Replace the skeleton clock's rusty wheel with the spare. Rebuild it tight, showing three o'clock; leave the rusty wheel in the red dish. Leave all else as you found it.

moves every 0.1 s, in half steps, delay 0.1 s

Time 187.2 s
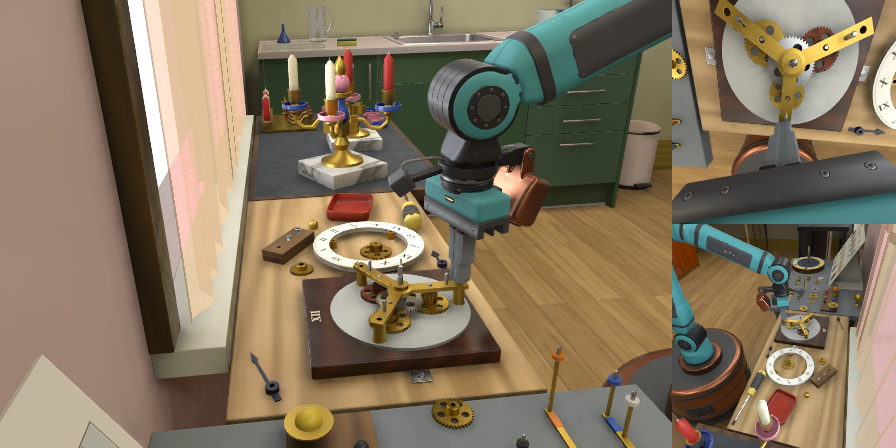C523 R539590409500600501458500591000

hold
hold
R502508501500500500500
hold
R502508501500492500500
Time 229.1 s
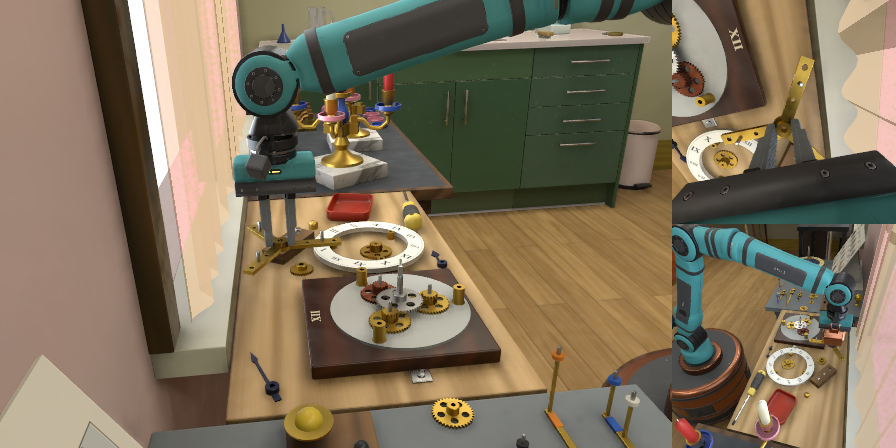C523 R477591436500600500401500490021

R498568504
R500548500
R504532500
R504514500
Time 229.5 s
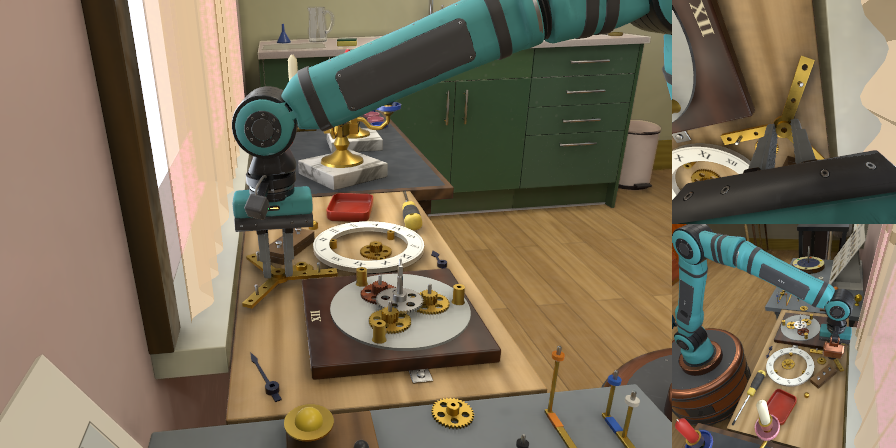C523 R476602436500600500401500490021

hold
R502498500
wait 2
R502498500500500500512
hold
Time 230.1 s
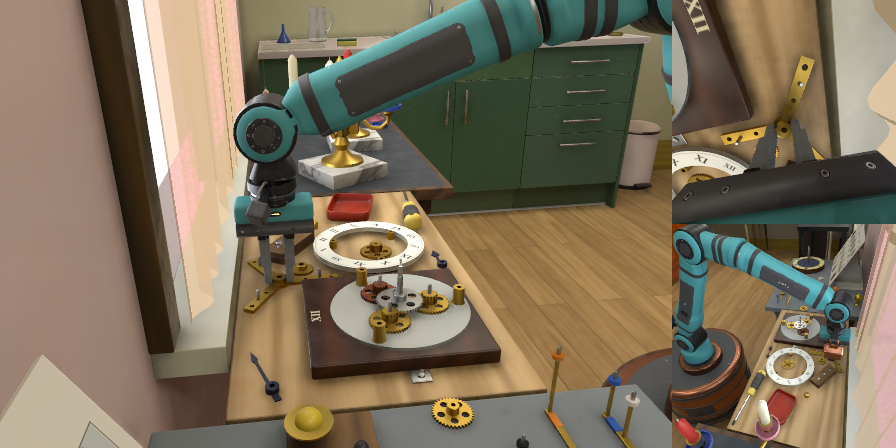C523 R476603436500600500401500490021

hold
hold
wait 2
R502488502
R502478502
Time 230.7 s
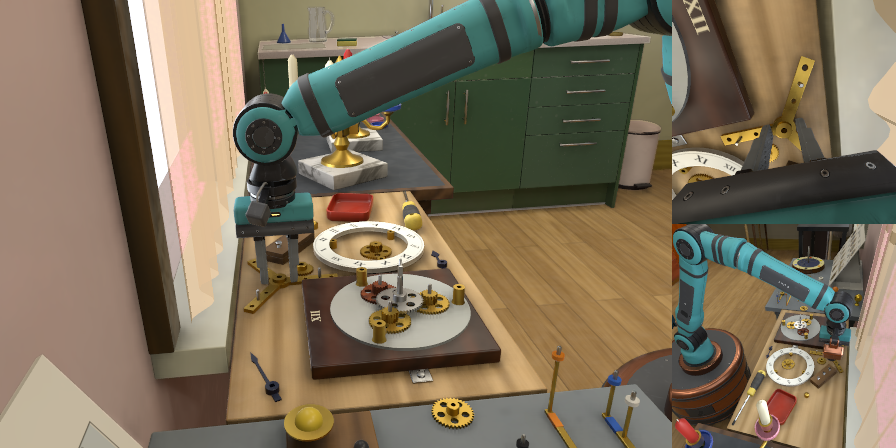C523 R476603436500600500401500490033

R502466502
R502458500
R504442498
R509428495500500500496
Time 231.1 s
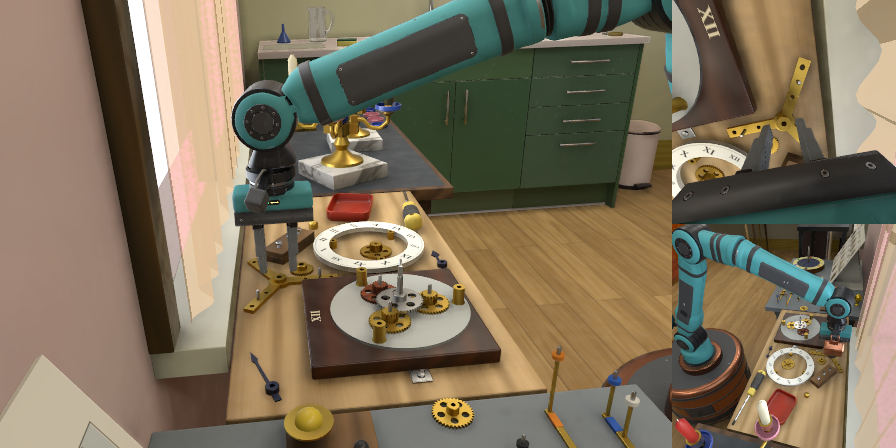C523 R476596436500600500401500490033

R521412488
R538408478
R562420462
R582440448
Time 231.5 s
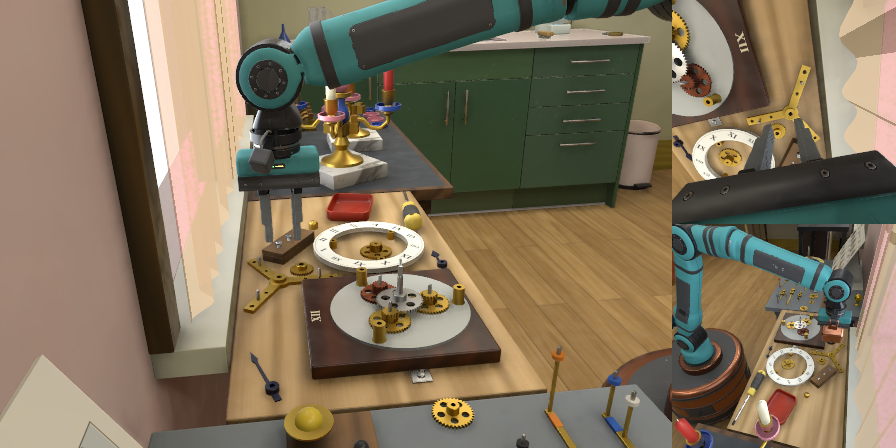C523 R482581432500600500401500490029

R597466437
R601484432
R603496432
R603498432
